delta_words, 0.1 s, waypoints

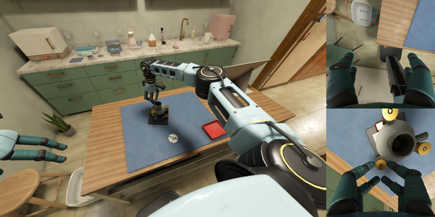R -68 466 520, 0 100 -1, -41 -1 -91, 25, tips 19 -20 131, 19 21 132, -19 8 128, -19 -9 127. L -329 291 81, 0 100 0, 88 0 47, 112, tips 19 66 131, 19 -66 131, -19 -66 131, -19 66 131. Base. Head -28 47. Camera 586, 0 73 69, 100 0 0

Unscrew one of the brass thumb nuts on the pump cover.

R right 7 down 1 away 8 cw 31 open 8t500496500i500503499m500512503r500489503 L right 0 B500500500 E501500
